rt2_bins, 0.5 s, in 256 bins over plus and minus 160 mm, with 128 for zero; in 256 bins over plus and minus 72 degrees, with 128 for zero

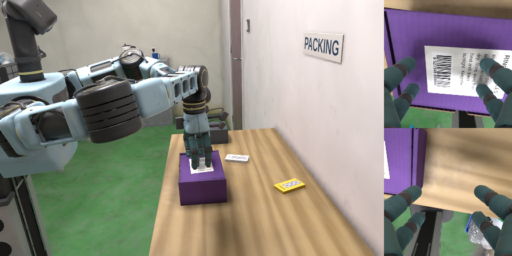R 475 -172 198, 0 0 -100, -1 -100 0, 60, tips 19 -38 131, 19 38 131, -19 39 131, -19 -38 131. L 529 32 106, 1 8 -100, -12 -99 -8, 73, tips 19 44 131, 19 -45 131, -19 -45 131, -19 45 131. Base. Camera 322 -915 548, 18 93 -33, 97 -21 -7

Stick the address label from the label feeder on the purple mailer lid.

0 128 128 128 128 128 128 117 128 128 128 128 128 128 128 128 128 128 128 128 126 113 126 123 128 128 112 128 128 129 128 130 128 128 129 128 128 128 128 128 128 128
